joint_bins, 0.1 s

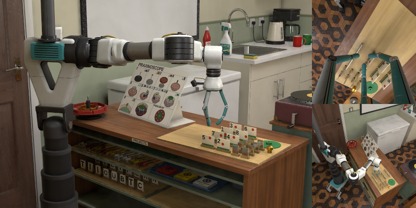R joints 76 120 -85 124 92 -78 26, 226 -629 936, 0 1 -100, 93 -38 0, 33, tips 0 -23 199, 19 12 199, -20 12 200. Torso joints 364. Base. Camera -1827 -902 1543, 94 24 -25, 24 -97 0

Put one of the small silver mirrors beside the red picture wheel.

129 132 125 117 131 129 115 49 128 128 128 128 128 128 128 128 128 128 128 128 128
